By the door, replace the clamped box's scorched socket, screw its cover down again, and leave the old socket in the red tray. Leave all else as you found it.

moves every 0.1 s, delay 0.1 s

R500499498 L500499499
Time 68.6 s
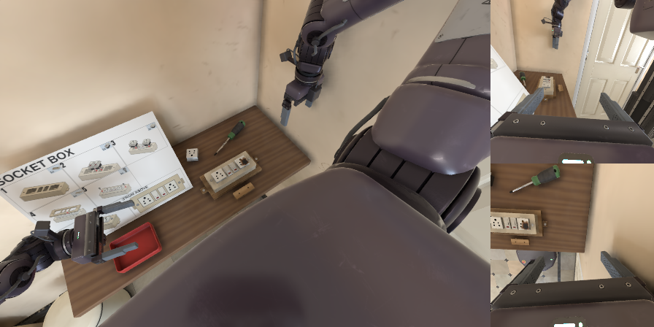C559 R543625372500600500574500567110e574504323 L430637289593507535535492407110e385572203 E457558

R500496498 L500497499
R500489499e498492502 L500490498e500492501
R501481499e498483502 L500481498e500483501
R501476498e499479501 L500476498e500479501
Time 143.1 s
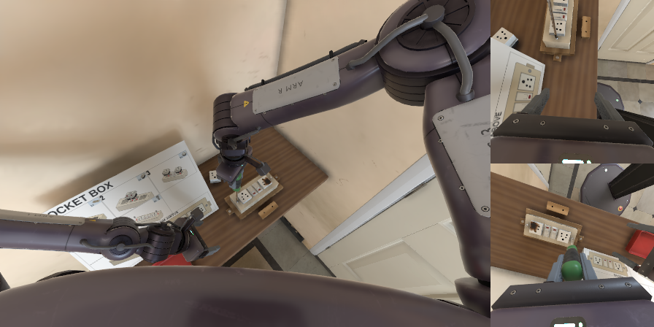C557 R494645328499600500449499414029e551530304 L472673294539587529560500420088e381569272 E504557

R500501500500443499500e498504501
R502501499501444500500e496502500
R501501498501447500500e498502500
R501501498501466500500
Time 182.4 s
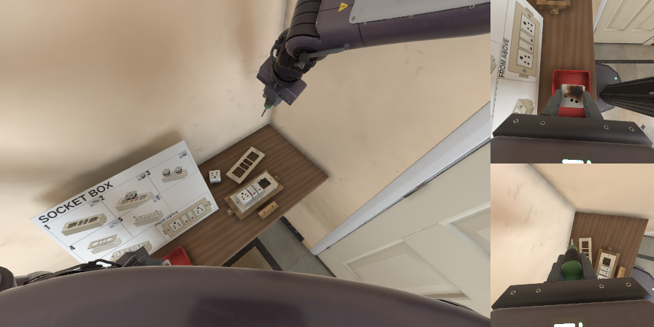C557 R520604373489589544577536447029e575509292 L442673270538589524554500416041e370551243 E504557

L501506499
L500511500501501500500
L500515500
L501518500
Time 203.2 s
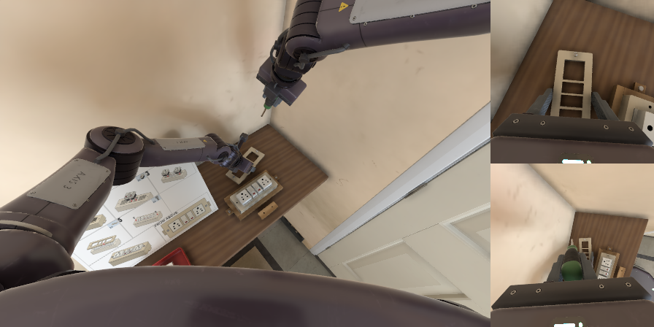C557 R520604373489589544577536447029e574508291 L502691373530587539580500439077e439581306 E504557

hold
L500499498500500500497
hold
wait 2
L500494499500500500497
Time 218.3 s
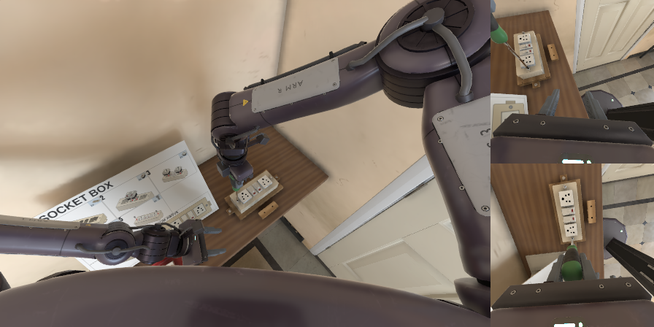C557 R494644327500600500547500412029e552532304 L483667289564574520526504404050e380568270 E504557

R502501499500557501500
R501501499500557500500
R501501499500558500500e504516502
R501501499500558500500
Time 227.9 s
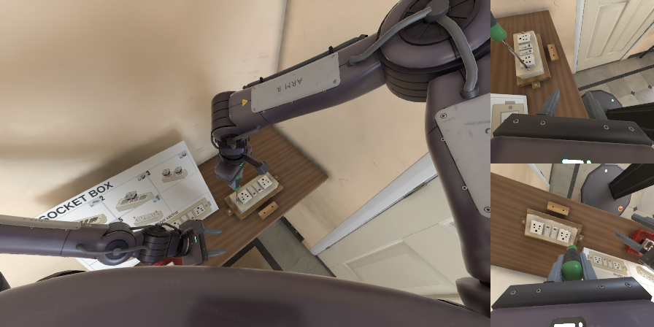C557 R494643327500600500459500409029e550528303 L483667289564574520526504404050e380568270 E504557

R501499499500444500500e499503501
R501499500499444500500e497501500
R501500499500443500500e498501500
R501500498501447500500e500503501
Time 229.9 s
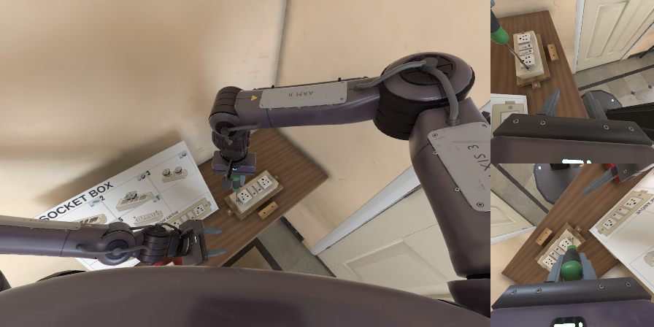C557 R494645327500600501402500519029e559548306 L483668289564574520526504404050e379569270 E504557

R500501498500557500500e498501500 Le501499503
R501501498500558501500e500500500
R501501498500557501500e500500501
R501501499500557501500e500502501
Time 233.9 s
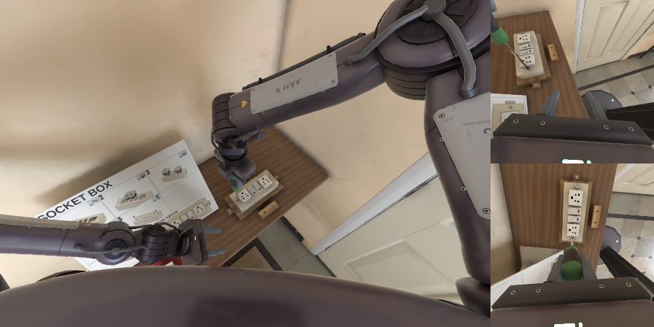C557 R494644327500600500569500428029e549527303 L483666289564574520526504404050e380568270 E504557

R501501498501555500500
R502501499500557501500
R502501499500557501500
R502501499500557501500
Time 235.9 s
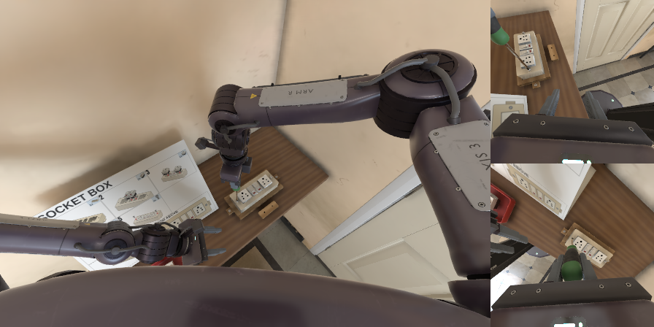C557 R494644327500600500533500595029e559547306 L483666289564574520526504404050e379568271 E504557

R501501498501533501500
R501501498501512501500
hold
R501501499
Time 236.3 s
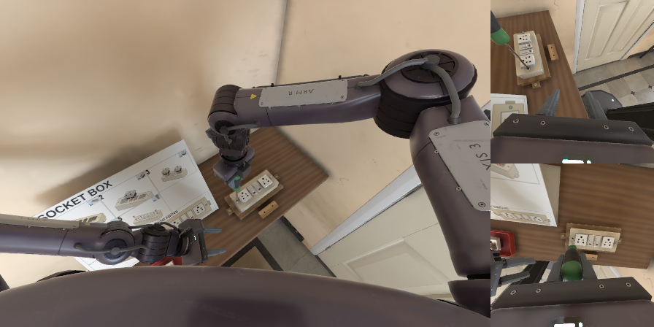C557 R494644327500600500567500574029e559547306 L483666289564574520526504404050e379568271 E504557

hold
R501498499
R500495499500496500500
R500494499500476500500
R501496499500455500500e493483499
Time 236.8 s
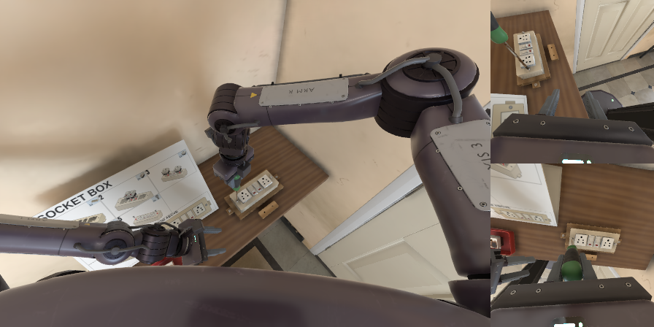C557 R494643327500600500562500579029e559546306 L483666289564574520526504404050e379568270 E504557

R501499498500446500500e493482499
R501499499500444500500
R501499499500444500500e490482497
R501499498501444500500
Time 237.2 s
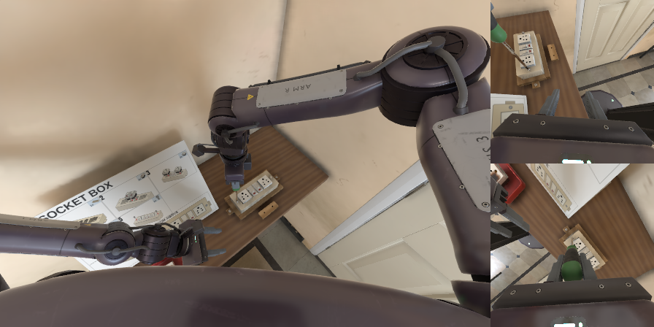C557 R494643327500600500485500599029e557540306 L483667289564574520526504404050e380568271 E504557

R501499498501443500500
R501498500500444500500
R502499499500444500500e487483495
R501499499500444500500e490487496
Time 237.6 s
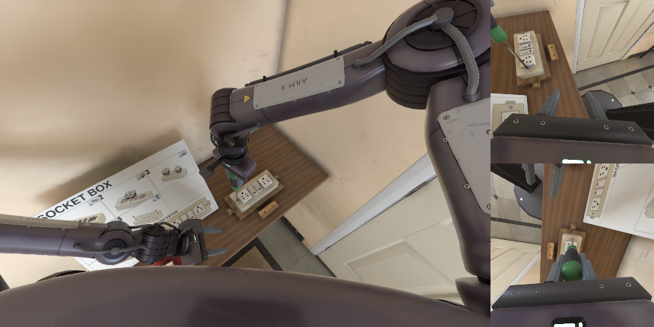C557 R494642327500600500416500554029e553532304 L483666289564574520526504404050e379567270 E504557

R501499499500444500500e494494498
R501499499500444500500e497498499
R501499498501444500500e499501500
R502499498501443500500e500503501
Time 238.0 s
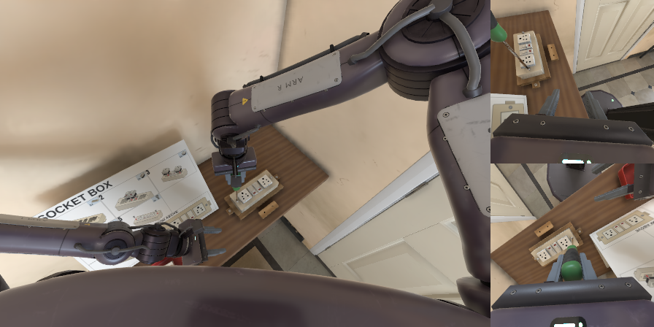C557 R494642327500600500404500472029e550527303 L483666289564574520526504404050e380568271 E504557

R501499499500443500500e499503501
R501499499500444500500e497500500
R501499499500444500500e498501500
R501499499500443500500e499502500
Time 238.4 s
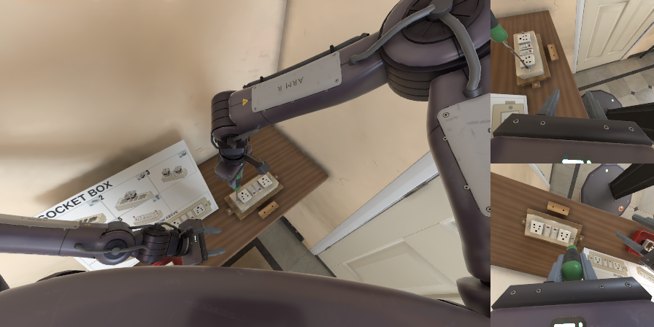C557 R494643327500600501459500409029e550528303 L483666289564574520526504404050e380568271 E504557

R501499499500443500500e500503501
R501499499500444500500e498501500
R501499499500444500500e498500500
R501500499500448500500e499503501
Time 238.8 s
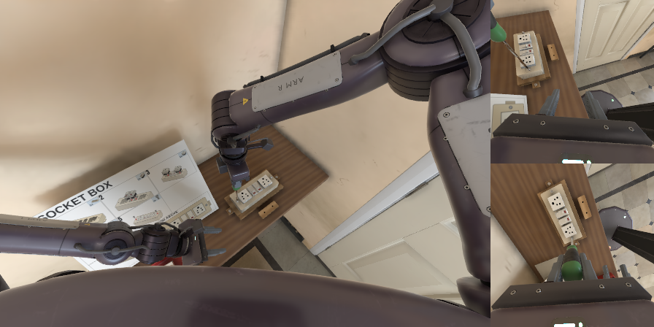C557 R494643327500600500542500409029e550528303 L483666289564574520526504404050e379567271 E504557

R502503499500468500500
R502506499500492500500
R501504499500522500500
R501501498501545500500
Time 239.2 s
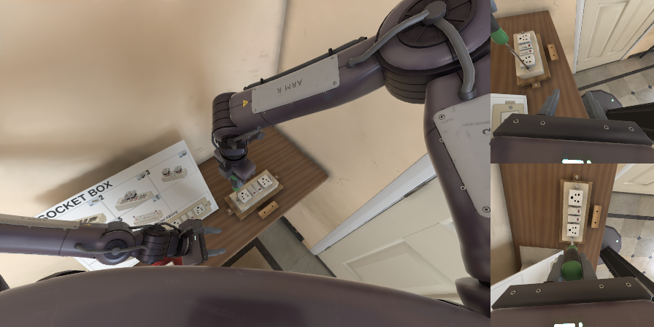C557 R494644327500600500569500428029e550529303 L483667289564574520526504404050e380568271 E504557

R501501498501555500500
R502501499500557501500
R502501499500557501500
R501501499500558500500
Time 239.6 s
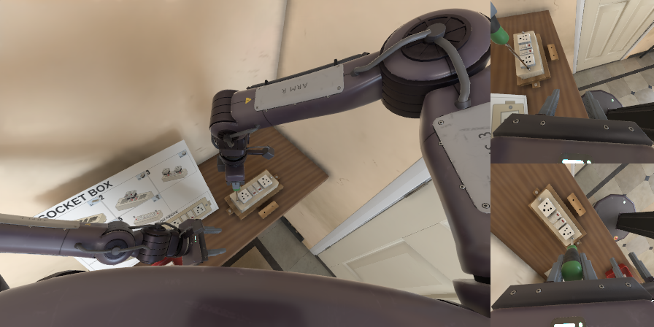C557 R494644327500600500496500400029e555536305 L483667289564574520526504404050e380568271 E504557

R501501499500557500500e504517502
R501501499500557500500
R501501499500558500500
R502501499500558501500e506517500
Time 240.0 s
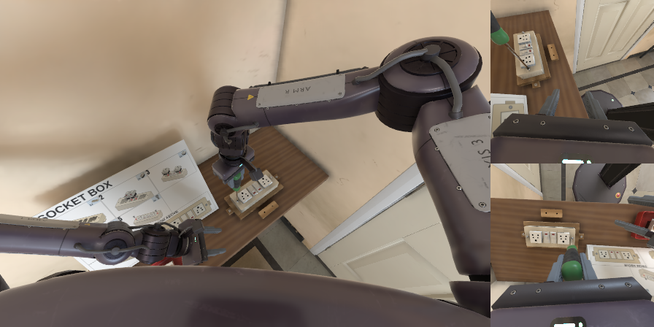C557 R494644327500600500422500438029e558543306 L483666289564574520526504404050e380568271 E504557

R502501499500557501500e503508500
R500501497501557500500e499502501
R501501497501557500500e498500500 Le501499502
R502501498500557501500e499500500 Le500500501
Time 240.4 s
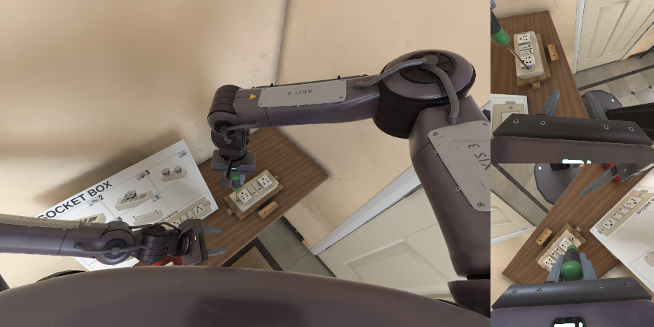C557 R494644327500600501402500519029e559547306 L483666289564574520526504404050e379568271 E504557

R502501500499557501500e500503500 Le500500500
R500501499500557500500e498502501
R500501499500557500500e498503501
R502501499500557501500e499502500 Le500499501
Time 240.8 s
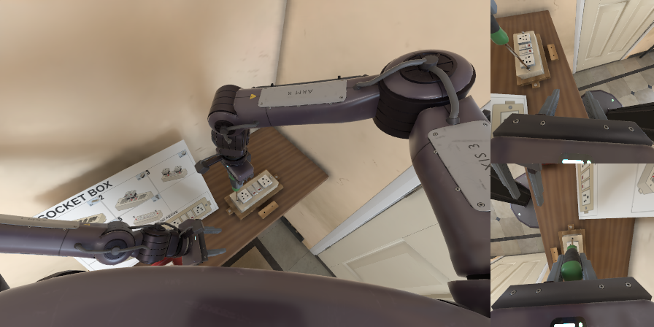C557 R494644327500600500450500587029e559547306 L483666289564574520526504404050e379568271 E504557

R501501499500557501500e500501500 Le500500501
R500501498501556500500e498503500
R500501498501556500500e498501500
R501501499500553501500e501503500
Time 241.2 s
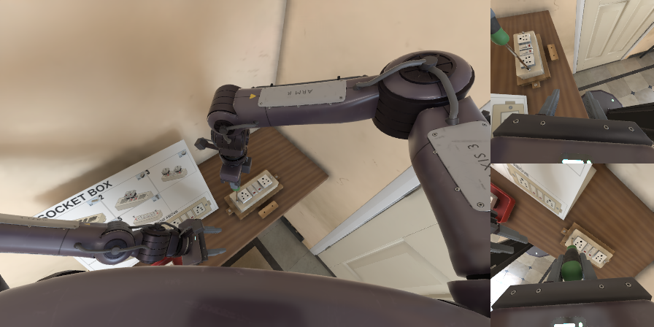C557 R494644327500600500532499595029e559547306 L483666289564574520526504404050e379568271 E504557

R501501499500533501500
R502501500500512501500
hold
R501501499
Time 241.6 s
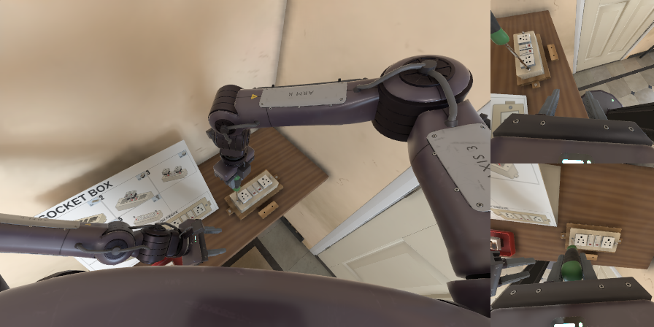C557 R494644327500600500567500574029e560548306 L483667289564574520526504404050e380568271 E504557

R500501498501500500500
R500498498e497495500 Le500500501
R500494500500496500500e497486500
R500494499500476500500e493481499
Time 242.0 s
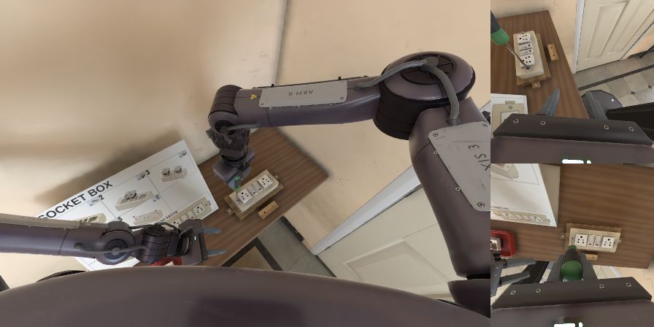C557 R494644327500600500567500574029e559547306 L483667289564574520526504404050e380568271 E504557

R501497498500455500500e492482499
R501498498500446500500 Le500501499
R501498498501444500500
R502499498501444500500
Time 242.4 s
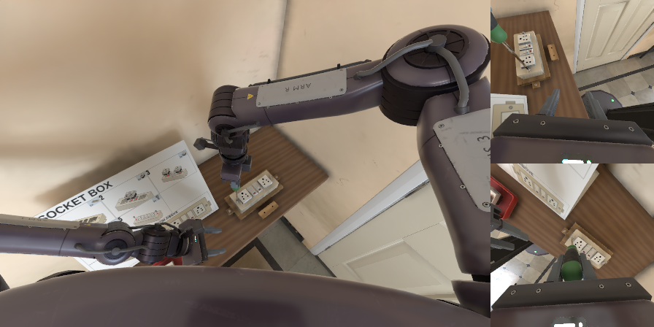C557 R494643327500600500506500600029e557539306 L483666289564574520526504404050e380567271 E504557

R501499499500444500500
R501500499500444500500
R501499500500444500500e488484496
R501499499500443500500
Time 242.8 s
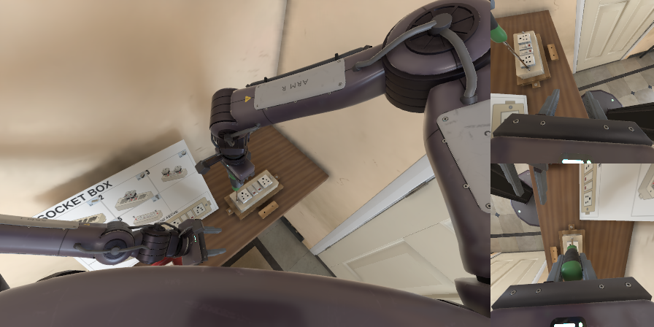C557 R494643327500600500429500571029e554533304 L483666289564574520526504404050e379568270 E504557

R501499499500443500500e491489496
R500499499500444500500e495496498
R501498498501444500500e499500500
R501499498501444500500e501502501
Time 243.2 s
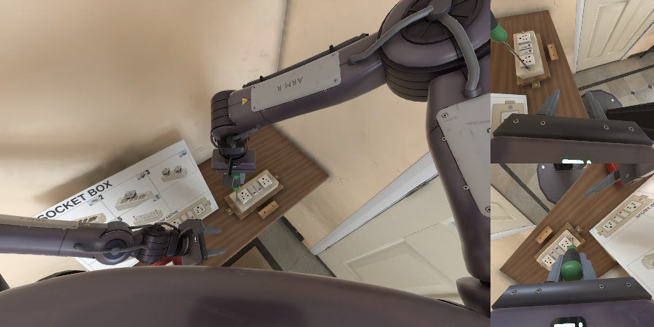C557 R494643327500600500400500492029e550528303 L483666289564574520526504404050e380568270 E504557

R501499499500444500500e499501500
R501499500499444500500e498501500
R501499499500443500500e499500500
R501499499500443500500e499501500
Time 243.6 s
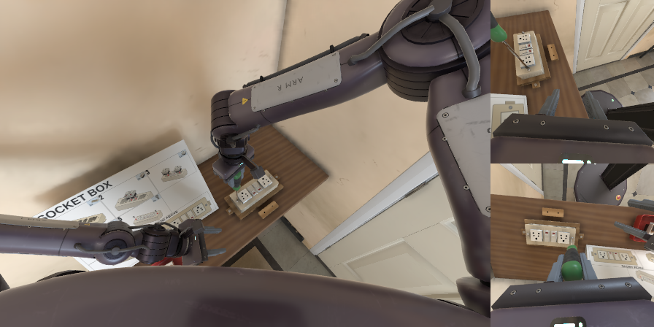C557 R494643327500600500441500420029e550528303 L483666289564574520526504404050e379568270 E504557

R501499499500444500500e499501500
R501499499500444500500e498500500
R501499499500444500500e498500500
R501499499500444500500e498501500
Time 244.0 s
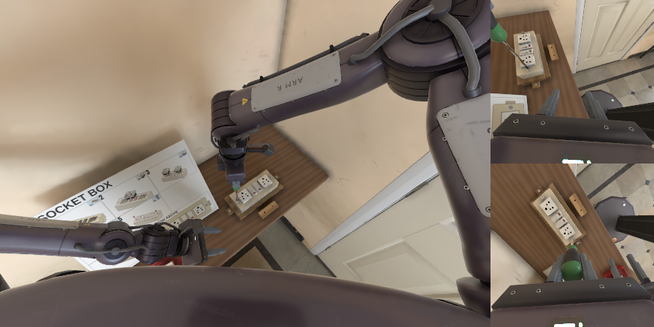C557 R494643327500600500522500402029e550528303 L483666289564574520526504404050e379568270 E504557

R501500499500447500500e497498499
R502503498500467500500
R501505498500493500500e501510503
R501504498500523500500e509520506
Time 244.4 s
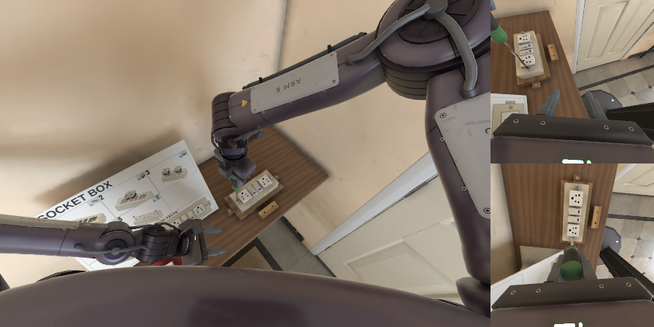C557 R494644327500600500573500432029e549527302 L483666289564574520526504404050e380568270 E504557

R501501500500547500500
R502501499500557501500
R502501498501559501500
R502501498501560501500
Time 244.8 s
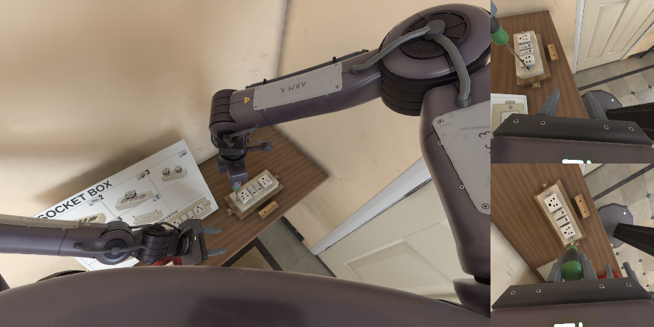C557 R494644327500600500514500401029e554535305 L483666289564574520526504404050e379568270 E504557

R501501499500560500500e507518503
R501501500499560500500
R501501499500559500500e503515501
R502501499500559501500
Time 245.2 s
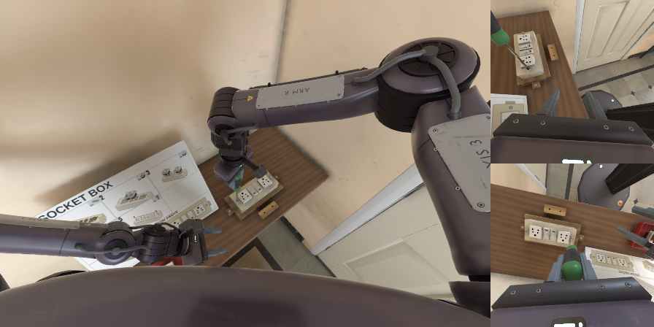C557 R494645327500600500431500427029e557543306 L483667289564574520526504404050e380568271 E504557

R502501499500559501500e505513500
R501501499500559500500e500508501
R501501498500560500500e499503500
R501501499500560500500e498499500
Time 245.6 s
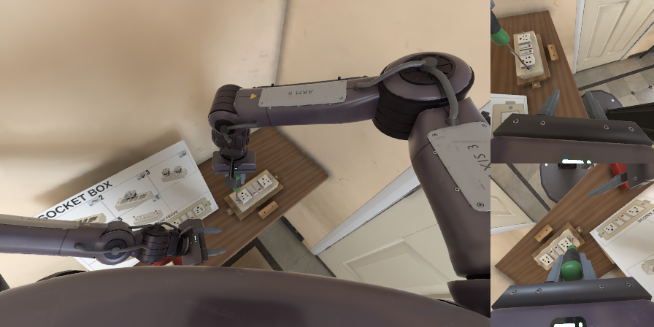C557 R494644328500600500400500508029e559548306 L483666289564574520526504404050e379568271 E504557

R500501498500559500500e498502500
R500501499500559500500e499502501
R502501498500559501500e499500500 Le500500500
R502501499500560501500e500500500 Le500500500
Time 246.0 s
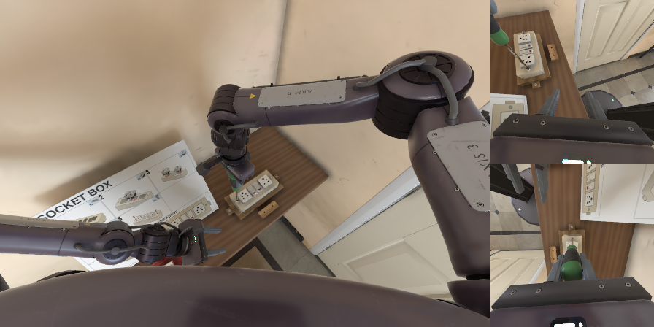C557 R494644328500600500443500582029e559547306 L483666289564574520526504404050e379568271 E504557

R500501499500560500500e498501501
R500501499500560500500e498504500
R500501499500561500500e499501501
R502501499500562501500e500500500 Le500500500
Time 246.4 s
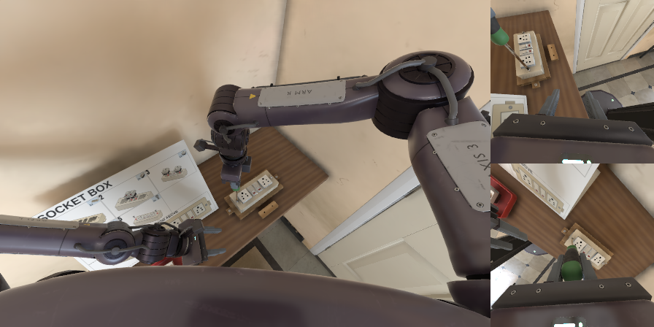C557 R494644327500600500527500596029e559547306 L483666289564574520526504404050e379568270 E504557

R502501499500558501500e500501500 Le500500500
R500501499500537500500
R500501499500515500500
R501501499
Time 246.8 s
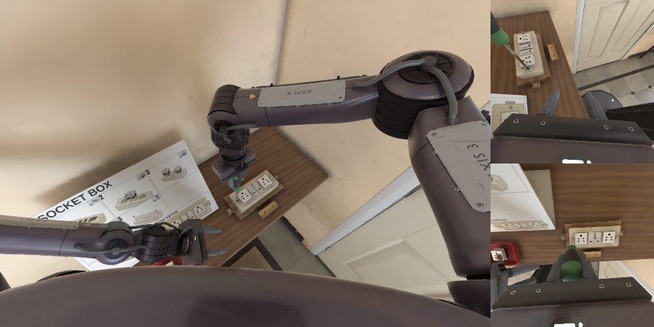C557 R494644327500600500579500562029e559547306 L483666289564574520526504404050e379568270 E504557

hold
hold
R502501498501502501500
R502501498501501501500
R500501499500499500500
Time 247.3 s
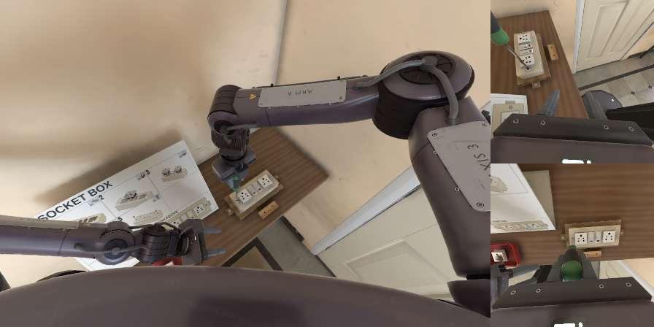C557 R494644327500600500579500562029e559547306 L483666289564574520526504404050e379568270 E504557

R501499499500496500500
R501495499500493500500
R501490500500492500500
R503486501500487500500
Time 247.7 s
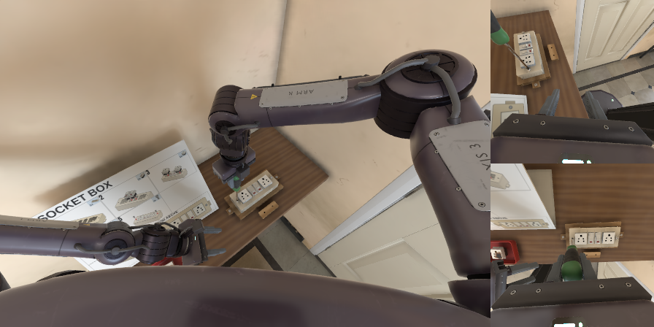C557 R494644327500600500575500566029e560546306 L483666289564574520526504404050e379568270 E504557

R506486501500480500500
R509490504500472500500
R511494506500464500500e502483498
R512496508500458500500
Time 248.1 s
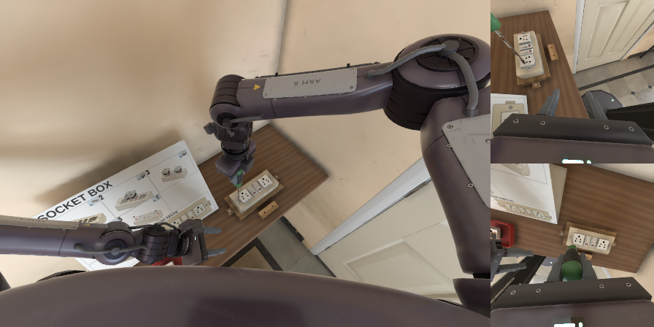C557 R496639329500600500552500585029e561542306 L483666289564574520526504404050e379568270 E504557

R513497507501455500500
R513498507501455500500
R514498507500455500500e500485497
R514498508500454500500e497485497
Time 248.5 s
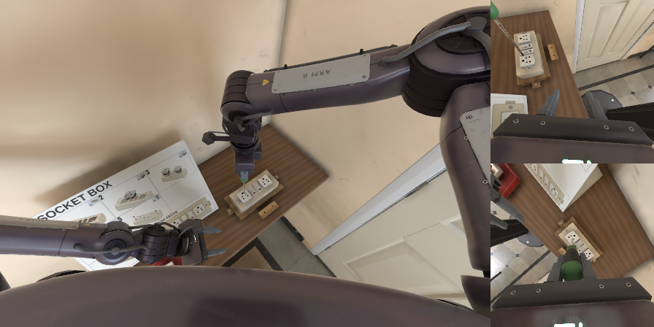C557 R501638332500600500489500599029e562534305 L483666289564574520526504404050e379568270 E504557

R513498508500454500500e498484496
R513498506501454500500
R513498506501454500500
R513498508500454500500e502494498
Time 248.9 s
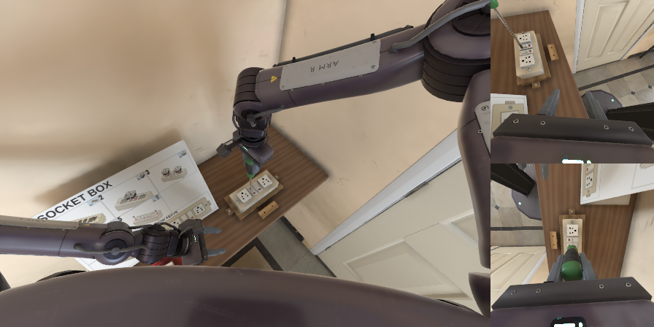C557 R507637336500600500427500569029e562527303 L483666289564574520526504404050e379568270 E504557

R513499508500454500500e504501500
R514500509500454500500e508506501
R513500509500454500500e507505501
R513499508500454500500e506504501
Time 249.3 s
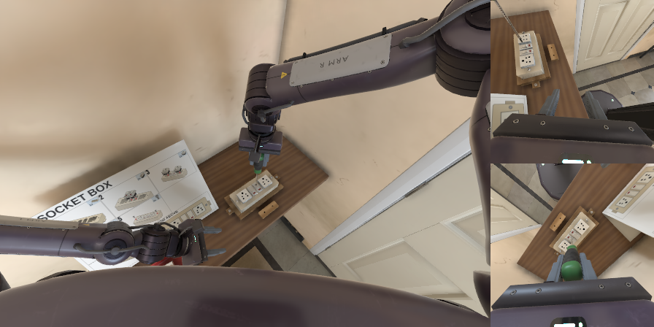C557 R512637340500600500400500506029e564526302 L483666289564574520526504404050e379568270 E504557

R514500506501454500500e507505501
R513500506501454500500e507506501
R513500508500454500500e506507501
R513500508500454500500e505507501
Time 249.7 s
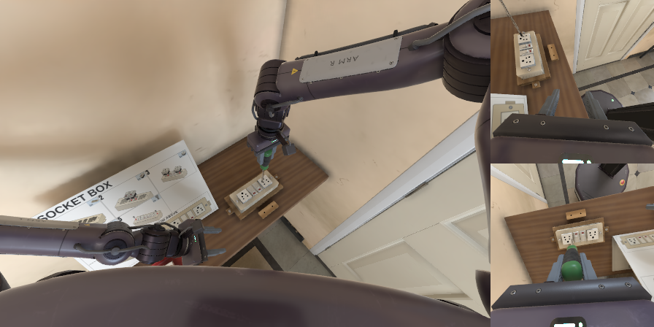C557 R517638344500600500420500440029e568528302 L483666289564574520526504404050e379568270 E504557

R513500508500454500500e504506501
R513500507501454500500e505506501
R513500506501454500500e505506501
R512500506500459500500e503506501
